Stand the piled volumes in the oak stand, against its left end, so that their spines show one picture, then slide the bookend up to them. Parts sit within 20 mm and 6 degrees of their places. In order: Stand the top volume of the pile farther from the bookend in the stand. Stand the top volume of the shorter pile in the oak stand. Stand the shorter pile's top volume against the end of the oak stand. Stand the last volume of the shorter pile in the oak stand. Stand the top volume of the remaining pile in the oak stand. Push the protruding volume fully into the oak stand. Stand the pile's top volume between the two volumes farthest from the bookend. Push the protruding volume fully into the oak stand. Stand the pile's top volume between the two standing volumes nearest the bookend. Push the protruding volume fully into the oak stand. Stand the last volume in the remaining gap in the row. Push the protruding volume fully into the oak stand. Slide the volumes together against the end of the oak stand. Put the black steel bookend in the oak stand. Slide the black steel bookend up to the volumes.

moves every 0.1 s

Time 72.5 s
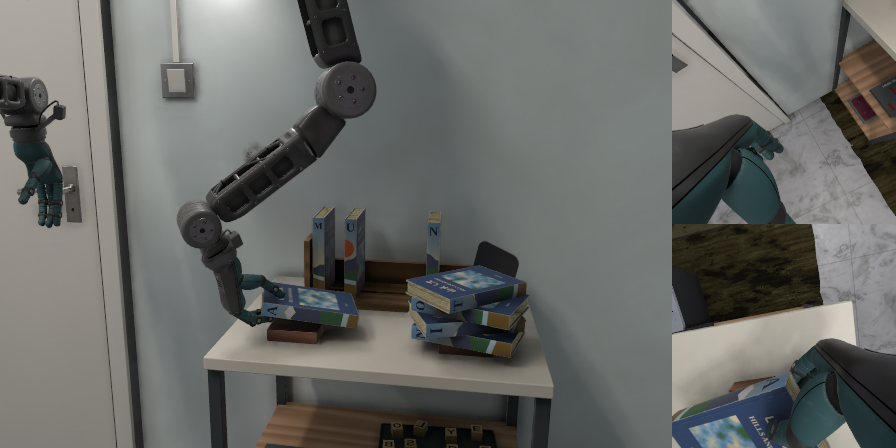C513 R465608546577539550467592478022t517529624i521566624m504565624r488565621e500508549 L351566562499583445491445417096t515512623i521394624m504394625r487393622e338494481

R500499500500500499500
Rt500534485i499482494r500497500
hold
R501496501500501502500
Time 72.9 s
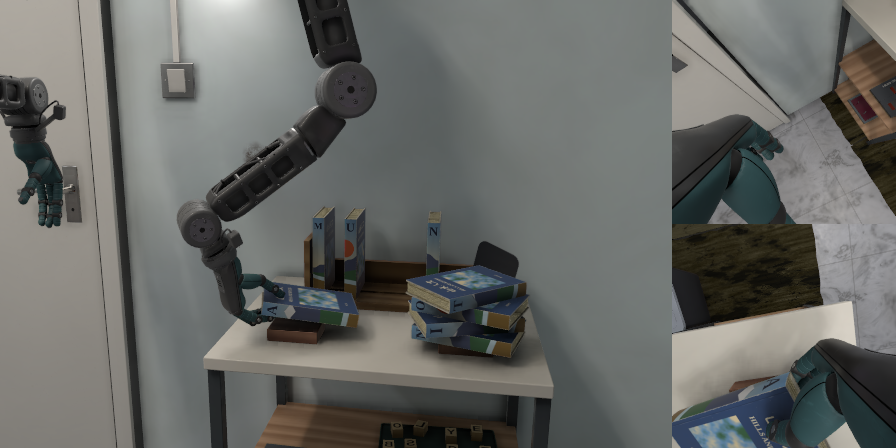C513 R465608546577539550467592478022t516529624i521566624m504565624r488565621e500508549 L351566562499583445491445417096t515512623i521394624m504394625r487393622e338494481

R504491502498501506500
R510484505496502511500
R515478508495502516500
R520472511494503521500
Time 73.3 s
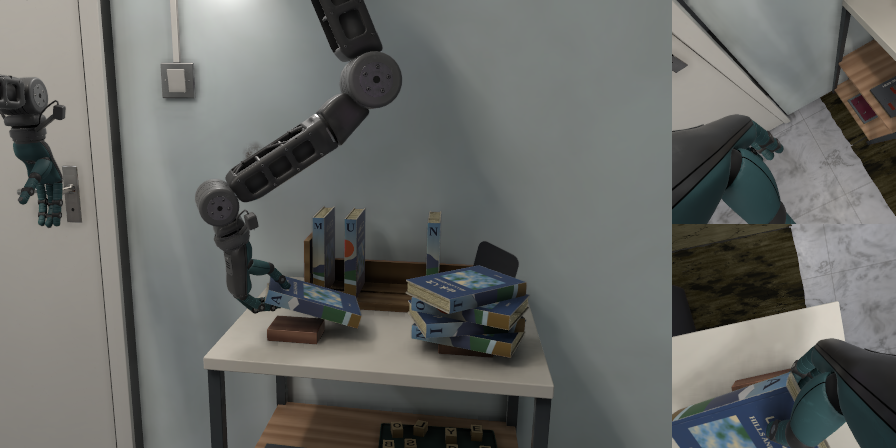C513 R468602547570554546452584474022t516529624i521566624m504565624r488565621e515502553 L351566562499583445491445417096t515512623i521394624m504394625r487393622e338494481

R524469513493504524500t500534485r500496499
R528467514493504525500
R530466514494504525500
R534463512497505524500
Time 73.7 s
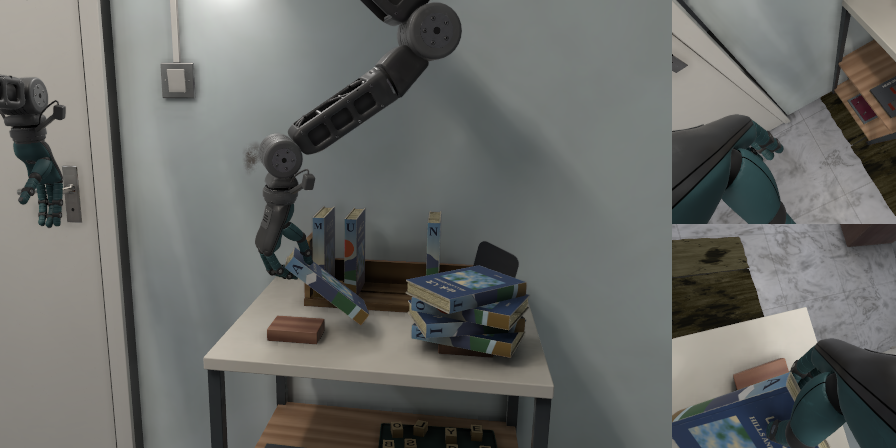C513 R479590553548581535424558470022t516529624i521566624m504565624r487564621e541479560 L351566562500583445491445417096t515512623i521394624m504394625r487393622e338494481

R535463510500505522500
R531468506502504517500
R525475503504504513500
R522478502504504511500
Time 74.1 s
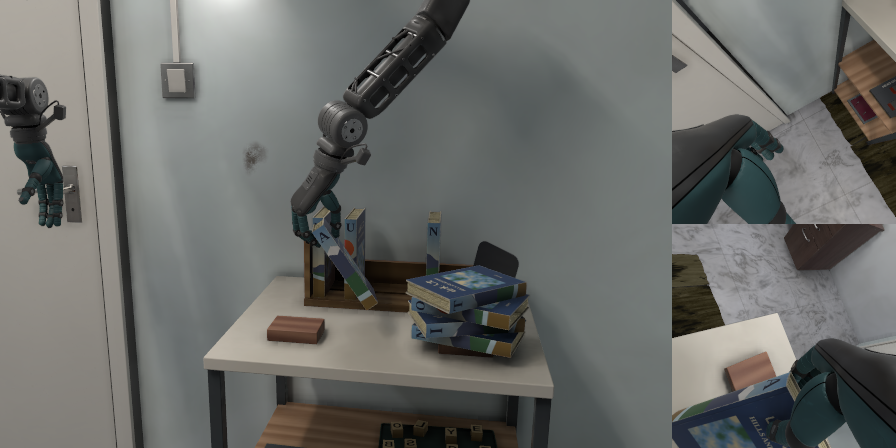C513 R491576556526590535409535477022t516529624i521566624m504565624r487564621e554453562 L351566562500583445491445417096t515512623i521394624m504394625r487393622e338494481

R523479501504504510500
R523480502505504509500
R521481501506504509500
R520480501506504509500
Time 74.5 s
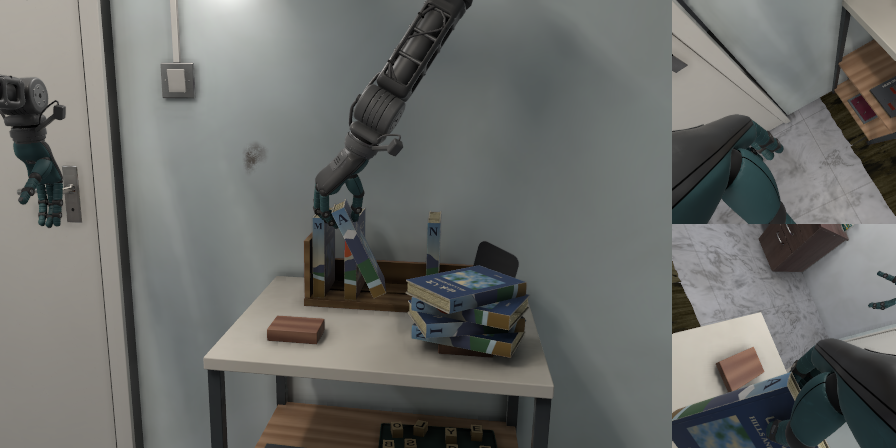C513 R500568557515591539404523484022t516529624i521566624m504565624r487564621e556439564 L351566562499583445491445417096t515512623i521394624m504394625r487393622e338494481

R523479501506505510500
R531475502508507514500
R537472501509508517500
R536473500509507518500t499534485r501495499
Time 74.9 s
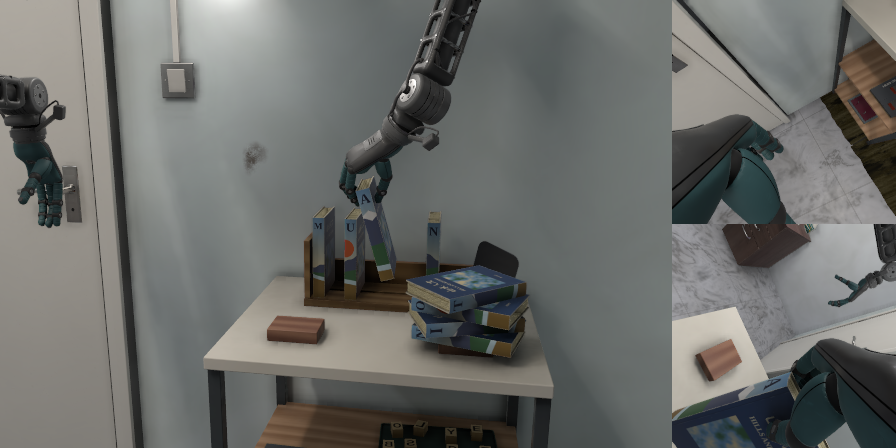C513 R512557557502588548400505495022t516529624i521566624m504565624r487565621e556429567 L351566562499583445491445417096t515512623i521394624m504394625r487393622e338494481

R532478500509507516500
R525485500507505512500
R517491500505504508500
R508496500503502504500
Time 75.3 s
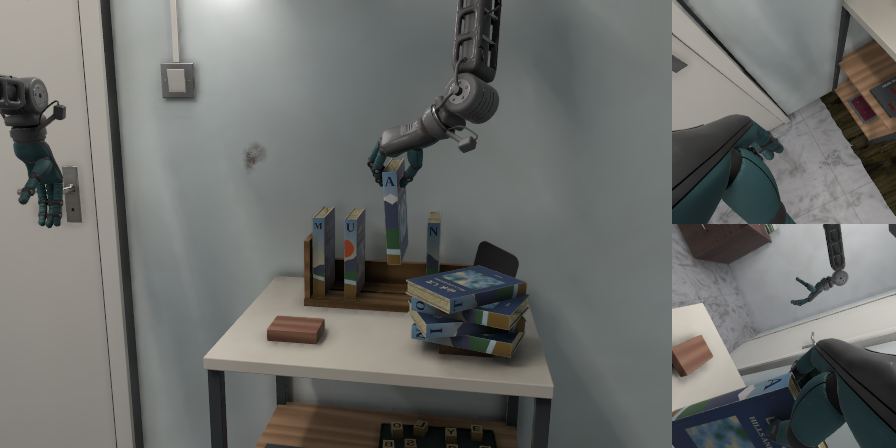C513 R523550558489582556401486502022t516529624i521566624m504565624r488565622e556430566 L351566562499583445491445417096t515512623i521394624m504394625r487393622e338494481

R503499500
hold
hold
R500500501500500501500
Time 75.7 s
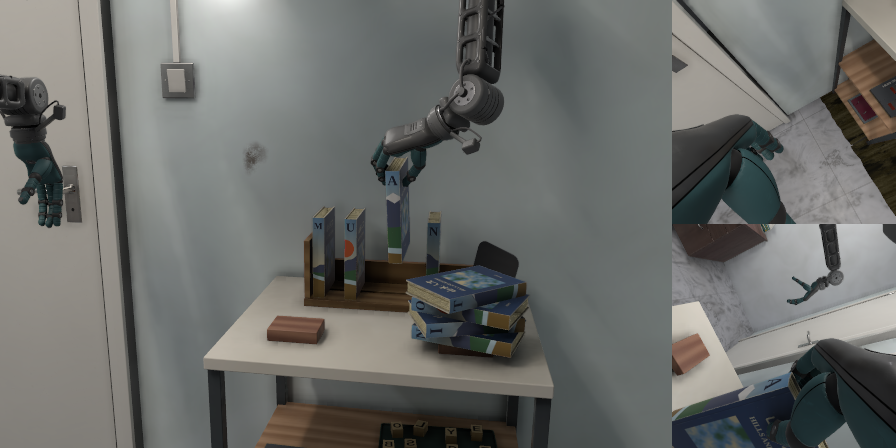C513 R524550558489581557401485503022t516529624i521566624m504565624r488565622e556430566 L351566562499583445491445417096t515512623i521394624m504394625r487393622e338494481

R500501501499500502500
R500501501498499502500
R500502502497499502500
R501503504496499503500
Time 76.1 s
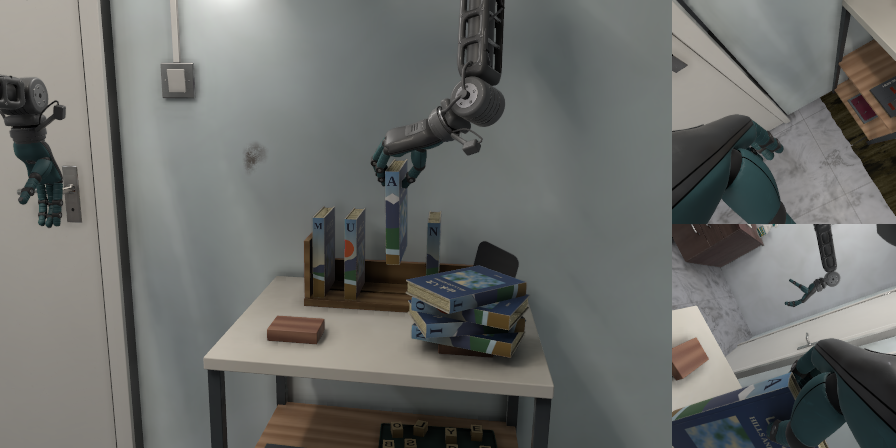C513 R523551558486583554402482502022t516529624i521566624m504565624r488565622e556430566 L351566562499583445491445417096t515512623i521394624m504394625r487393622e338494481

R501505506496499503500
R502509512497499502500
R504515519498499502500
R505521527t498534485i500483495m501492498r500494498
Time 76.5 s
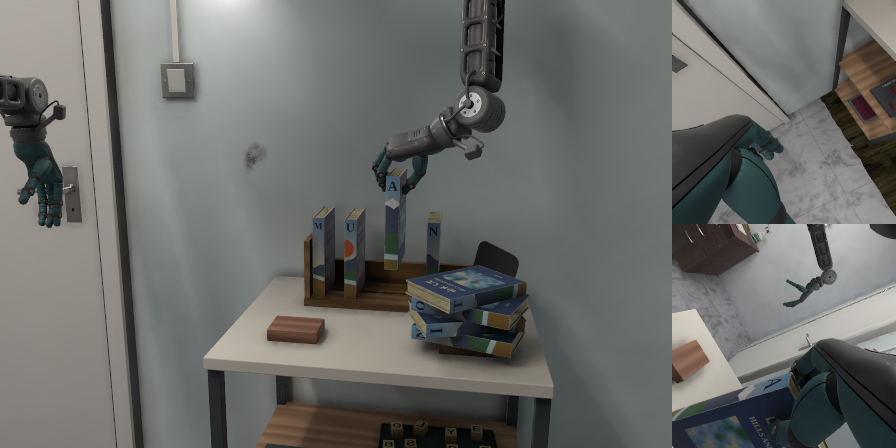C513 R524555563482585550403478502022t516529624i521566624m504565624r488565622e556432566 L351566562499583445491445417096t515512623i521394624m504394625r487393622e338494481

R506524533
R507526535
R508527536
R507527536
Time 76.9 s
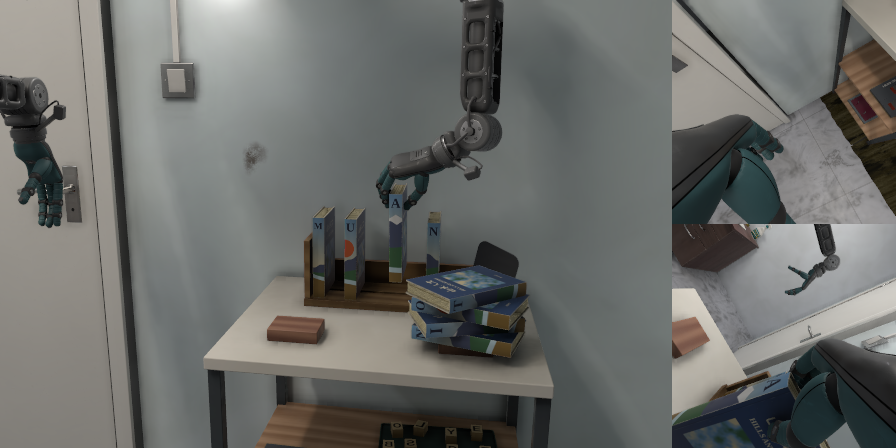C513 R527566578481585550403477501022t515529624i522565625m505565625r487565622e556441564 L351566562499583445491445417096t515512623i521394624m504394625r487393622e338494481

R507526536
R507525533
R506524529
R504520521
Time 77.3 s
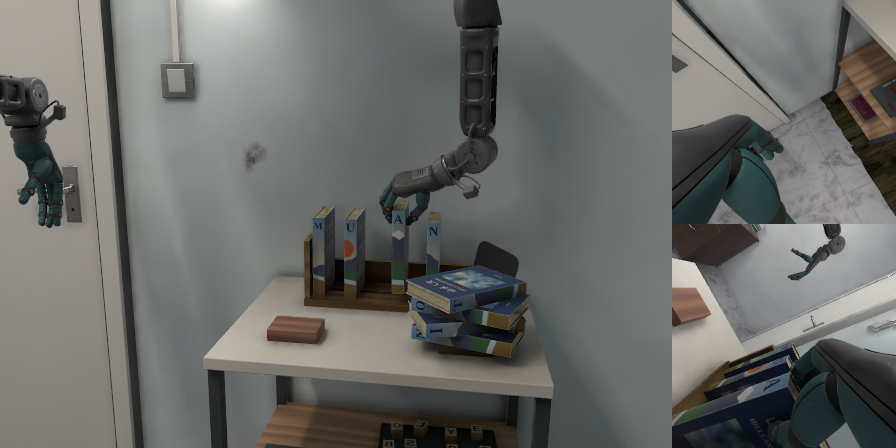C513 R529578592481585550403477501022t515528624i522565625m505565625r487565622e554453563 L351566562499583445491445417096t515512623i521394624m504394625r487393622e338494481

R503516513
R502511506
R501506501t500527490i499488496m500493497r501494498
R500502500t500509498i500496499m500498499r500498499
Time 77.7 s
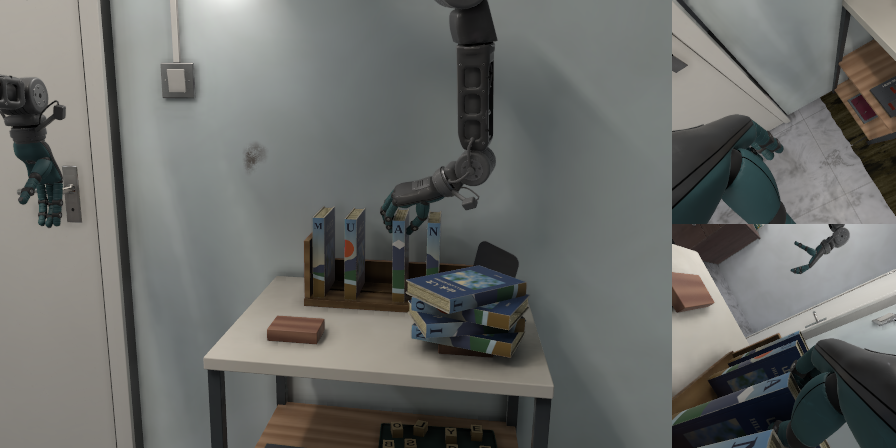C513 R530583595481585550403477501022t515528624i522565625m505565625r487565622e552459562 L351566562499583445491445417096t515512623i521394624m504394625r487393622e338494481

Rt500499500i500501500m500501500r500501500
Rt500497499i500503500m500503500r500504500
Rt499496499i500505500m500505500r500506500
Rt500493499i500508500m500507500r500507500
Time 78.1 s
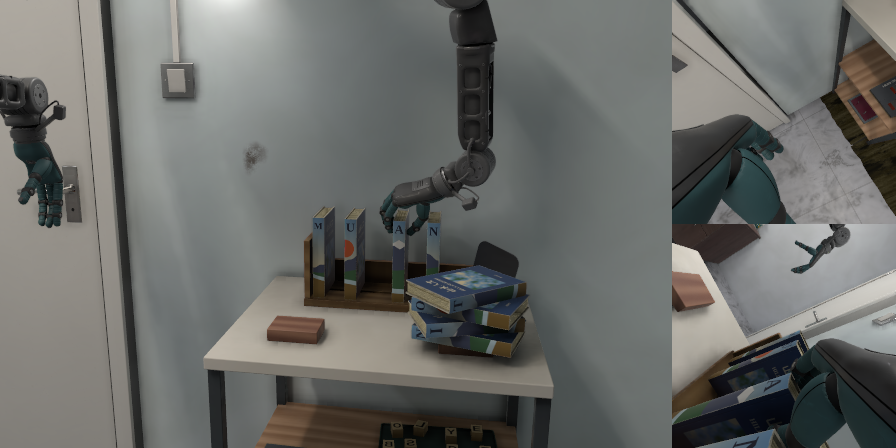C513 R530583595481585550403478501029t515525624i522568625m505568625r487569622e552459562 L351566562499583445491445417096t515512623i521394624m504394625r487393622e338494481

Rt500495500i500505500m500504500r500504500
Rt500498500i499501500
R500500499t500499500i499501500m499502500r500502500
R499496495
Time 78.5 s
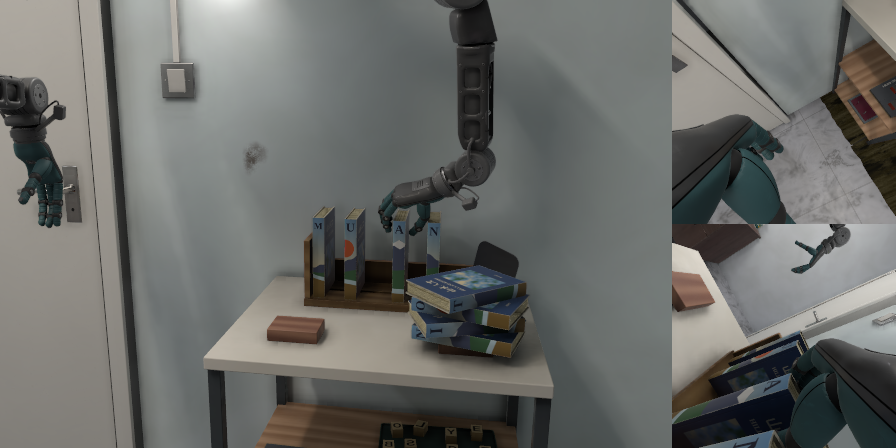C513 R530583595481585550403478501038t515520624i521573625m505572625r487573622e552459562 L351566562499583445491445417096t515512623i521394624m504394625r487393622e338494481

R498491489
R497484481
R495480476
R496483479
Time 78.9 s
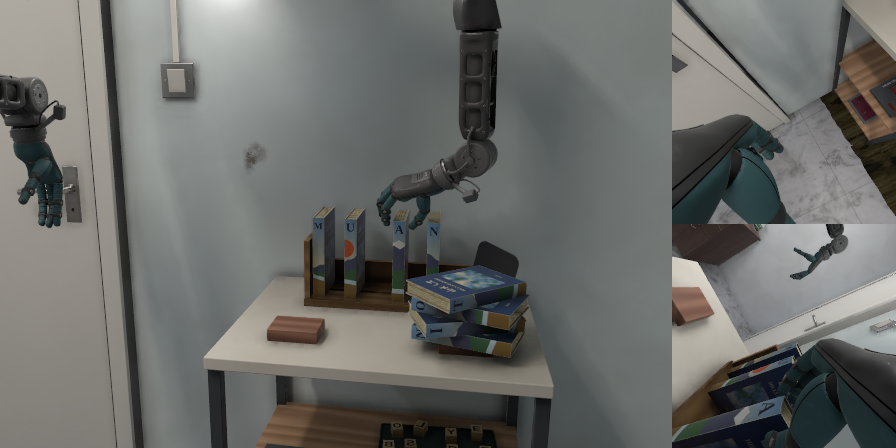C513 R529577588481585550402478501040t515520624i521574625m504574625r487575622e554452562 L351566562499583445491445417096t515512623i521394624m504394625r487393622e338494481

R497488485
R498494492
hold
hold
hold
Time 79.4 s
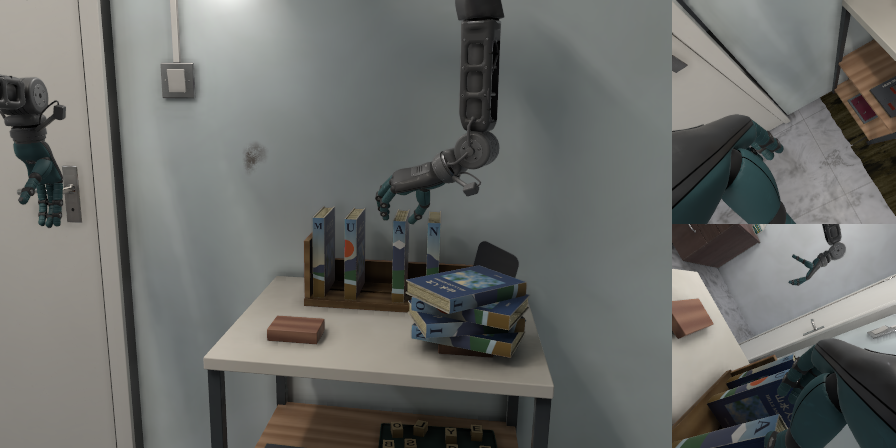C513 R528574584481585550403478501040t515520624i521574625m504574625r487575622e555448562 L351566562499583445491445417096t515512623i521394624m504394625r487393622e338494481

R503497499500498498500t500498500i500502500m500502500r500502500
R508494498501495495500
R516492496502491491500
R521492494503487487500
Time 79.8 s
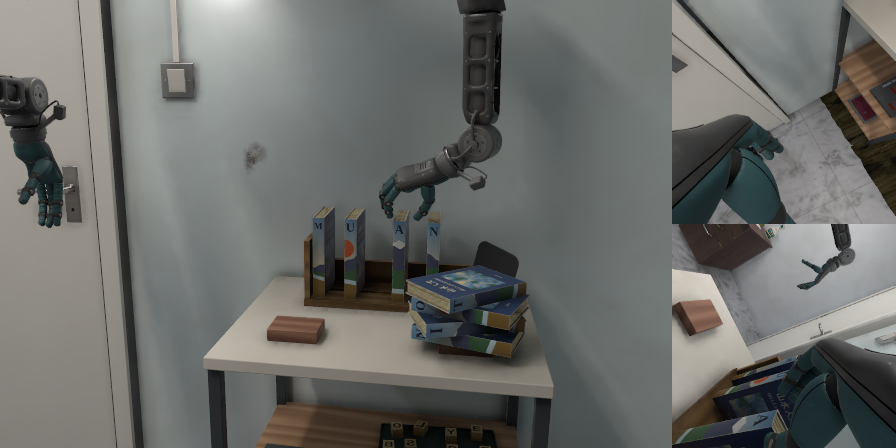C513 R532572583484585550401485494043t514518624i521576625m504576625r487577622e556444564 L351566562499583445491445417096t515512623i521394624m504394625r487393622e338494481

R527495492505484483500
R531499491505482481500
R532503490505481481500
R533505491505481480500
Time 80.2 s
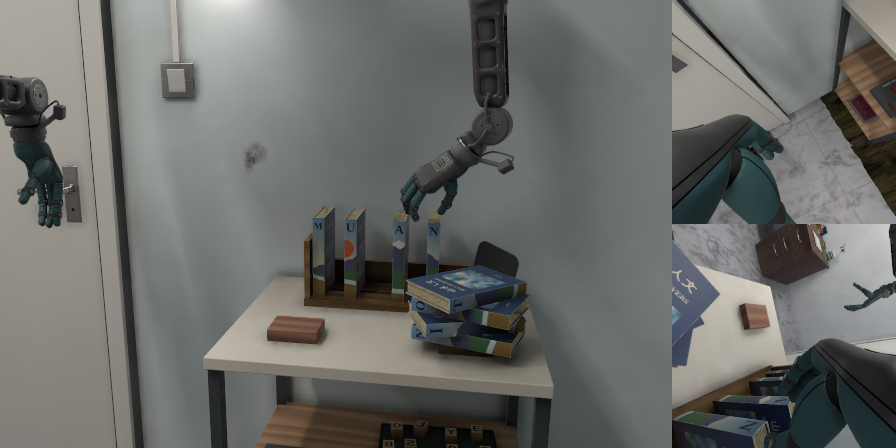C513 R545571579493584554406512469044t514518624i521576625m504576625r487577622e556438565 L351566562499583445491445417096t515512623i521394624m504394625r487393622e338494481

R533506490505481480500
R533507490505481480500
R533508490505480480500
R532509490505481480500
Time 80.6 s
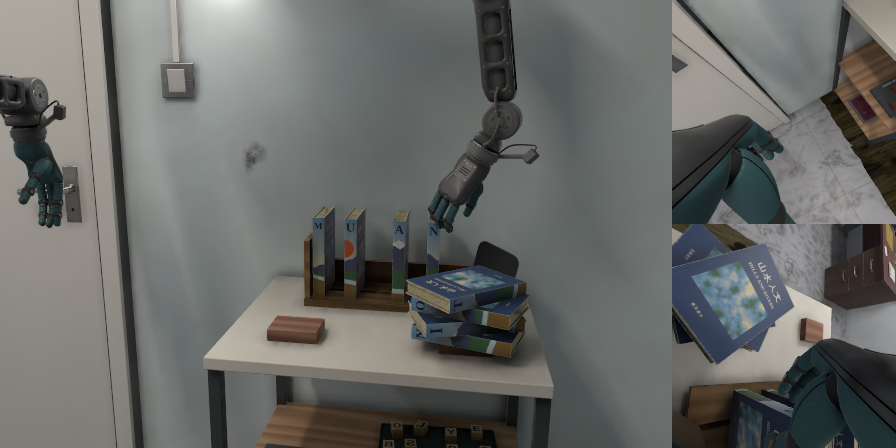C513 R559574576501580560427541446044t514518624i521576625m504576625r487577622e556436566 L351566562499583445491445417096t515512623i521394624m504394625r487393622e338494481

R533509490505481480500
R533509489505481480500
R533509490505481480500
R532509490505481480500
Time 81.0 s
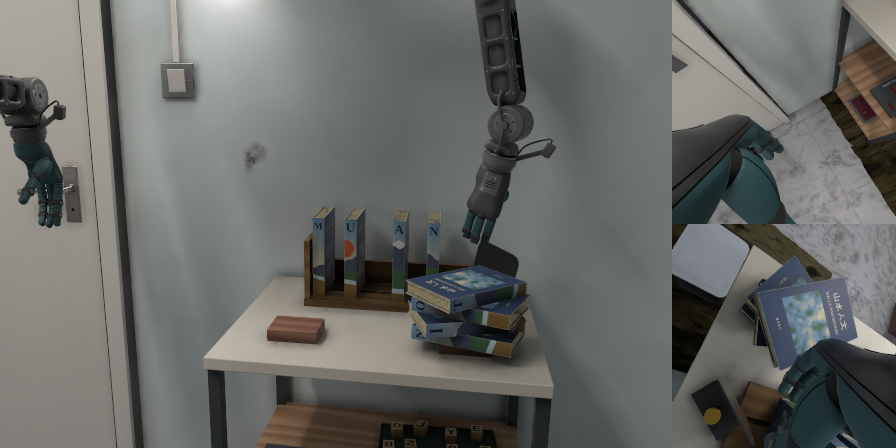C513 R574578572506574567459564434044t514518624i521576625m504576625r487577622e556439564 L351566562499583445491445417096t515512623i521394624m504394625r487393622e338494481

R529508491504483482500
R525507492504485485500
R518505495503489489500
R511503496502493492500
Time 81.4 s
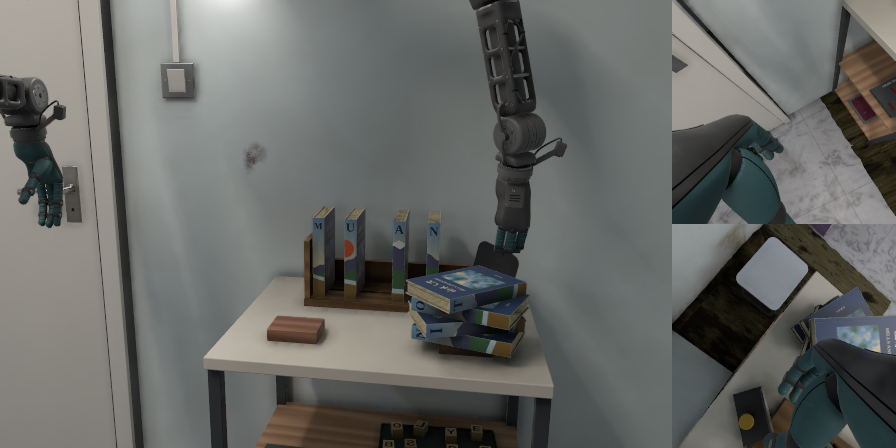C513 R584581568507568573489573433044t514518624i521576625m504576625r487577622e556444562 L351566562499583445491445417096t515512623i521394624m504394625r487393622e338494481

R506501499
R502500500500499499500
hold
hold
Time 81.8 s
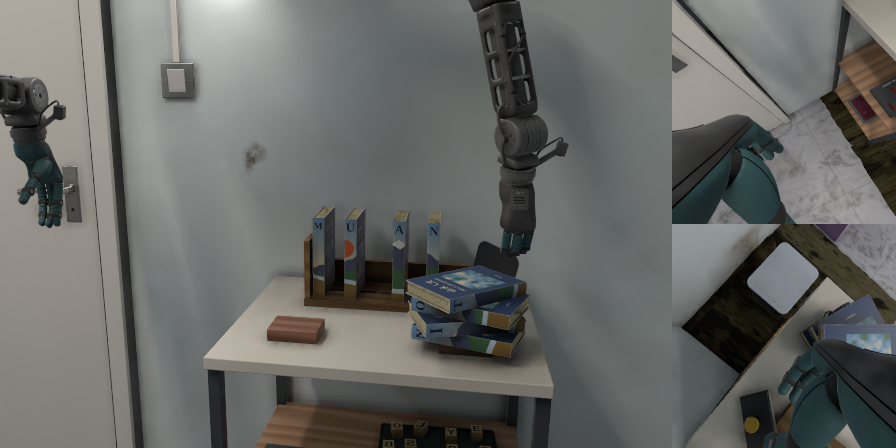C513 R586581568507567574494574433044t514518624i521576625m504576625r487577622e556445561 L351566562499583445491445417096t515512623i521394624m504394625r487393622e338494481

R499505500
R499511499
R497518497
R496522495
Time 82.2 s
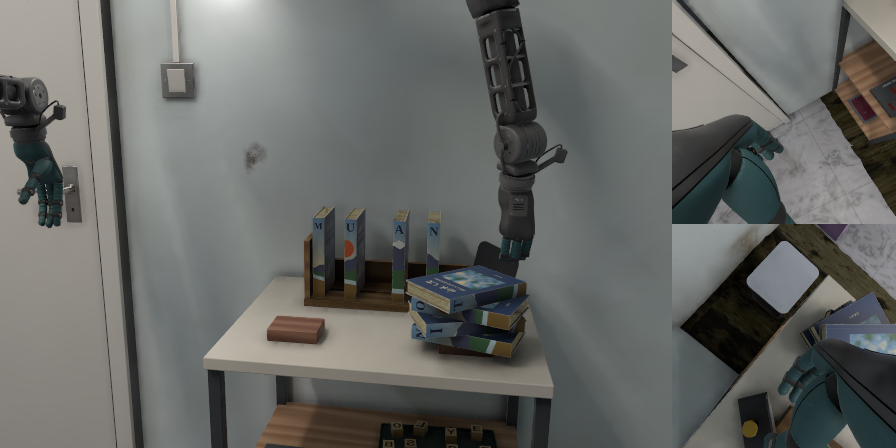C513 R585585567507567574494574433044t514518624i521576625m504576625r487577622e555449560 L351566562499583445491445417096t515512623i521394624m504394625r487393622e338494481

R493519493
R490511492
R490503492
R490498492
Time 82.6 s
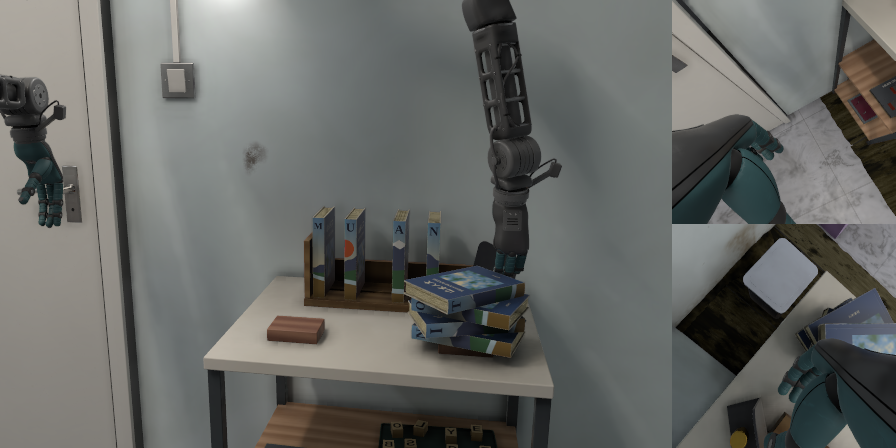C513 R582591565507567574494574433044t514518624i521576625m504576625r487576622e554453557 L351566562499583445491445417096t515512623i521394624m504394625r487393622e338494481

R493492493
R495486495501501500500
R491484490502503500500
R483485481503505499500
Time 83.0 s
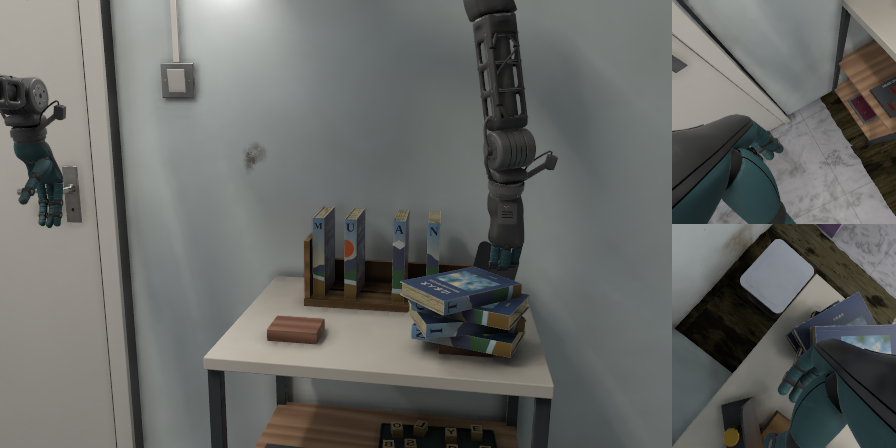C513 R579586561509566574492575434044t514518624i521576625m504576625r487577622e555448558 L351566562499583445491445417096t515512623i521394624m504394625r487393622e338494481

R472491468504507498500
R465496459505509498500
R460499453506510498500
R461499453507510498500
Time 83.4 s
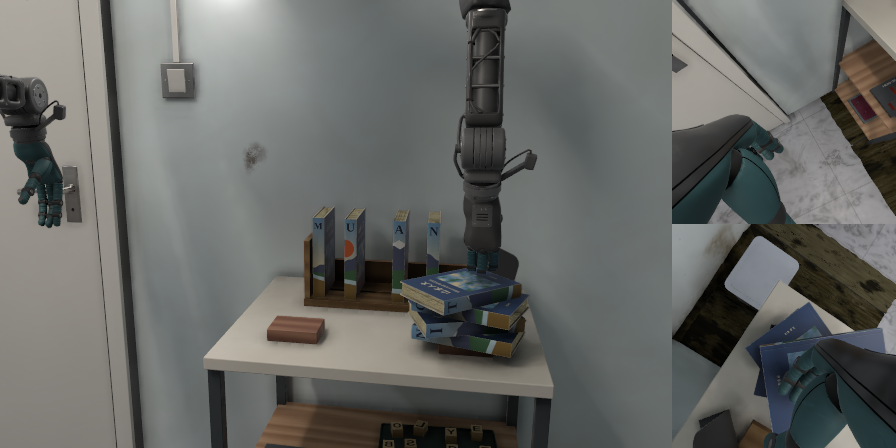C513 R565583545520561577487580441044t514518624i521576625m504576625r487577622e555449555 L351566562499583445491445417096t515512623i521394624m504394625r487393622e338494481

R461499453506510498500
R460500453506510498500
R460501454506510498500
R461502455506510498500e487523463
